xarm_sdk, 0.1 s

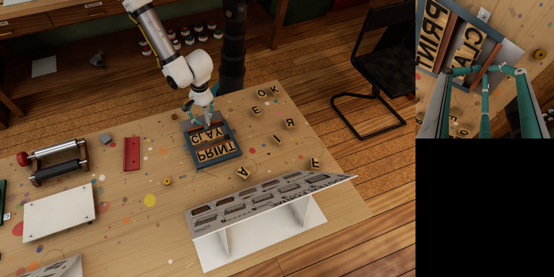R 199 -581 22, 5 0 -100, -81 59 -4, 16, tips 0 -15 200, 12 8 199, -11 8 199. Base. Camera 558 -1060 839, -32 44 -84, 83 55 -3
arm.set_servo_cartesian([198.9, -580.9, 21.8, -177.9, 1.5, -126.2])
arm.set_gripper_position(80)
arm.move_thumb(0.0, -15.4, 199.9)
arm.move_index(12.2, 8.3, 199.0)
arm.move_middle(-11.0, 8.1, 198.8)
base.move(0.0, 0.0, 0.0)

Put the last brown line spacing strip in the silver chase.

arm.set_servo_cartesian([198.4, -581.9, 19.6, -177.8, 2.1, -126.2])
arm.set_gripper_position(70)
arm.move_thumb(0.0, -13.9, 199.5)
arm.move_index(11.6, 7.3, 198.8)
arm.move_middle(-10.8, 7.1, 198.6)
